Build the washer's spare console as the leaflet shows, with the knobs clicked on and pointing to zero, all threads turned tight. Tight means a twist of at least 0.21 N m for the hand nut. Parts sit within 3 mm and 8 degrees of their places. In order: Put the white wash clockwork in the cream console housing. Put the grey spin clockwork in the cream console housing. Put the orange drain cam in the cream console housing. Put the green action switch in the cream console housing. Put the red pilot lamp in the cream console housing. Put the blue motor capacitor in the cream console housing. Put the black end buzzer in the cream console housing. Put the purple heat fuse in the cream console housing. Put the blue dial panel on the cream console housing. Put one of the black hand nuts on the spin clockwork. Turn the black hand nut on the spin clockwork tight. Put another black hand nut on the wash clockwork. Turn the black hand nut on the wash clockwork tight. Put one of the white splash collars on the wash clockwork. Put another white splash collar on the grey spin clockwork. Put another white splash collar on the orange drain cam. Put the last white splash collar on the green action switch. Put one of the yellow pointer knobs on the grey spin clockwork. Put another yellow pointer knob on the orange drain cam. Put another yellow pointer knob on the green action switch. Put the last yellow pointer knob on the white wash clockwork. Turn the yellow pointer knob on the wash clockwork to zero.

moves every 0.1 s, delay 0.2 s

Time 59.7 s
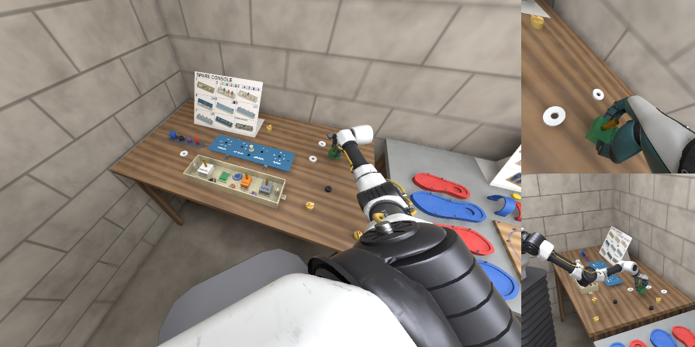C552 R595657409500600501512499599037t515521624i523573625m506573625r490541558l478541553e579603305 E475552

R465470482499513501500
R454487477500517501500
R448498474500520500500
R447499473499521500500
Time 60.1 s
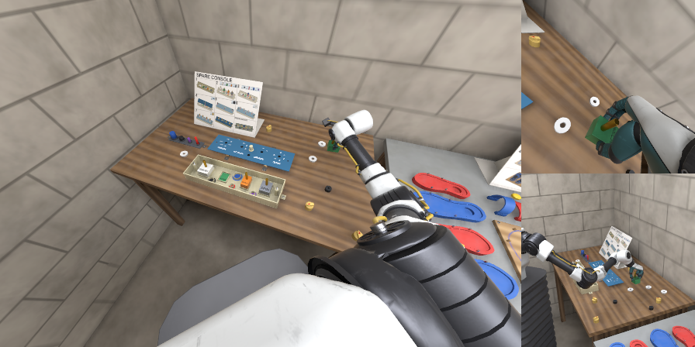C552 R585642404500600500525500597037t515521624i523573625m506573625r490542556l478542551e586602300 E475552

R447498474499520500500
R447499475500520500500
R447500474500520500500
R446499474499520500500t500517496r499501500
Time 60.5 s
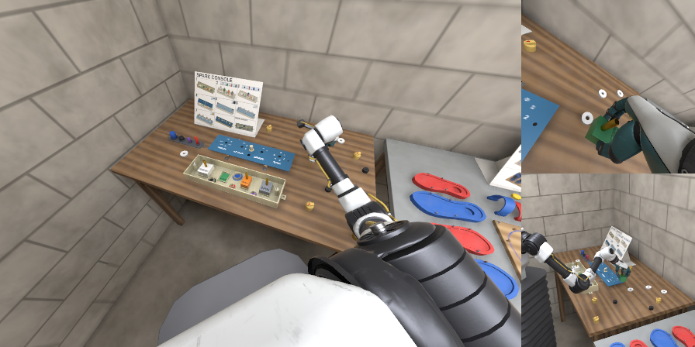C552 R564642393500600501552499585037t515521624i523573625m506573625r490542556l478542551e573615296 E475552

R446499473499520500500
R447499474499520500500
R447499474499520500500
R450499475499519500500
